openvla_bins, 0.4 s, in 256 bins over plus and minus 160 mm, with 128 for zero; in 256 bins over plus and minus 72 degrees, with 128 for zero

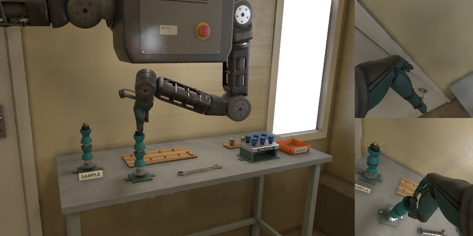R -145 47 1145, -1 97 24, -21 -23 95, 6, tips 16 31 106, 19 58 108, 7 45 63, -10 43 56. L -610 -364 1118, -1 97 23, 41 22 -89, 96, tips 15 12 123, 21 -106 124, 4 -106 125, -13 -107 122. Base. Camera 509, 1 -97 -23

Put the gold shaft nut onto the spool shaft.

130 129 126 127 179 140 0 128 128 128 128 128 128 128 128 128 128 128 128 128 128 128 128 128 128 255 128 128 128 128 128 128 128 128 128 128 128 128 128 128 128
